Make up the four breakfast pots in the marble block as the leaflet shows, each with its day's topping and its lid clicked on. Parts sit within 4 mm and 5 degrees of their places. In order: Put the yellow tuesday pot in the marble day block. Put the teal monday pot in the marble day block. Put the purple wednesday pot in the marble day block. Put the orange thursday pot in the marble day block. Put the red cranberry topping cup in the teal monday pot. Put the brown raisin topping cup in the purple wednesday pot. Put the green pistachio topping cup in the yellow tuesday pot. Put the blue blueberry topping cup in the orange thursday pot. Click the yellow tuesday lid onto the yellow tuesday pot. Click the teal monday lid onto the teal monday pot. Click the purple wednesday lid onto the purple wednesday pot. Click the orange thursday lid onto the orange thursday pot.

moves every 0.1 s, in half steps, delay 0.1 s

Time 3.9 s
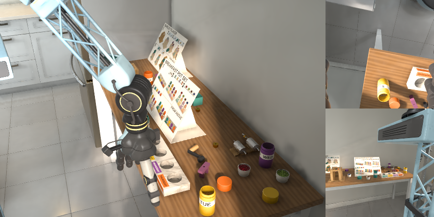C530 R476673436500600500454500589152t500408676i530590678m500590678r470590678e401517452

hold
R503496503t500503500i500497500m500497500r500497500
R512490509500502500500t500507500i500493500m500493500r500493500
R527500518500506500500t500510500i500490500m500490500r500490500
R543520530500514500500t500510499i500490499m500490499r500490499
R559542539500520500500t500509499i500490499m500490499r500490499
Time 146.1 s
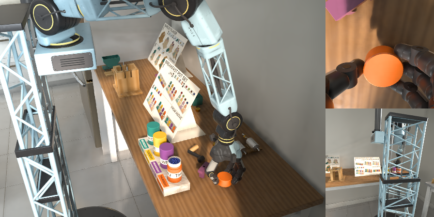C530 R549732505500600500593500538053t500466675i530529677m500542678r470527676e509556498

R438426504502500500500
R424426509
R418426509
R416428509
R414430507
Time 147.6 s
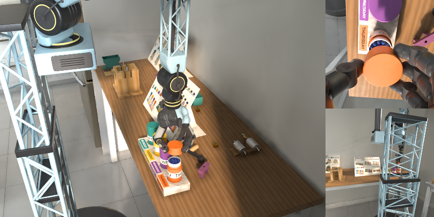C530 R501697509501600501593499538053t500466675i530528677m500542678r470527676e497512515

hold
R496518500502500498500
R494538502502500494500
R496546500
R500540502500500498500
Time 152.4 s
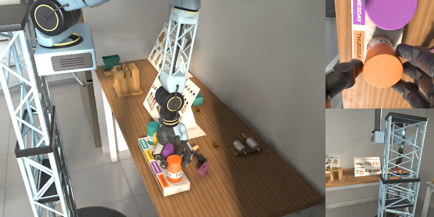C530 R500715509503600502593496537064t500460675i530535677m500548678r470534677e510531521

Rt500490501i500512501m500507500r500515501
Rt500498500i500502500m500499499r500503500
R500488500t500498500i500502500m500500499r500501501
R500470500t500495500i500505500m500504500r500504501
R496446498t500493500i500507500m500506500r500507500
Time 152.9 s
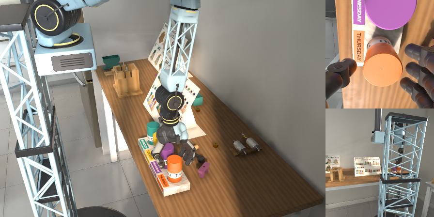C530 R500713509503600502593496537077t500452676i530546678m500552678r470547678e509531521

R492424496r500505500
R480410495m500501500
R468404489m500499500
R459414485m500498500
R457434485m500497500
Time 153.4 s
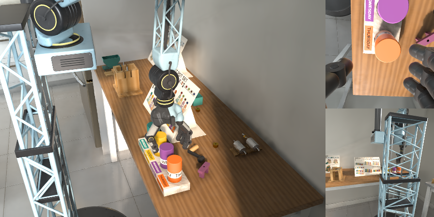C530 R494689507504600501593496537087t500445676i530552678m500556678r470553678e492505516

R466456489m500497500
R478474491
R488488496
R496496498m500499500
hold
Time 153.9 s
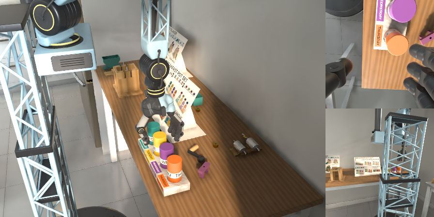C530 R488682505504600502593496537085t500445676i530552678m500554678r470553678e484498512

hold
hold
hold
hold
hold
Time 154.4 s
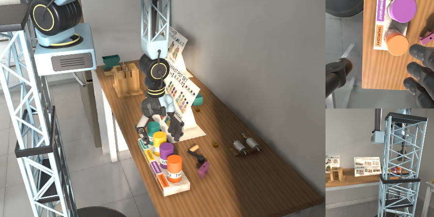C530 R488682505503600502593496537085t500445676i530552678m500554678r470553678e484498512

hold
hold
hold
hold
hold
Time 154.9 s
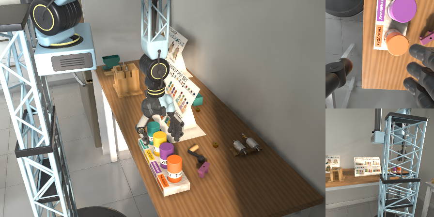C530 R488682505503600502593496537085t500445676i530552678m500553678r470553678e484498512

done
